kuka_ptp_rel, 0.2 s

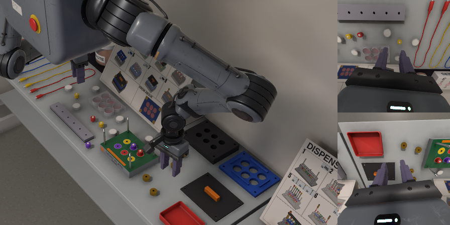R joints 54 53 -117 118 -44 -43 131, 205 -245 138, 0 0 -100, -17 99 0, 36. L joints -26 -11 26 111 -20 -82 -18, 241 338 121, 1 0 -100, 17 99 0, 34. Torso joints 728. Base. Camera -609 -1149 1381, 51 58 -64, 77 -63 4

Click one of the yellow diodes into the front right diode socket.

L: PTP_REL {A1 2.07, A2 3.05, A3 0.65, A4 -9.03, A5 0.70, A6 6.15, A7 -0.58}
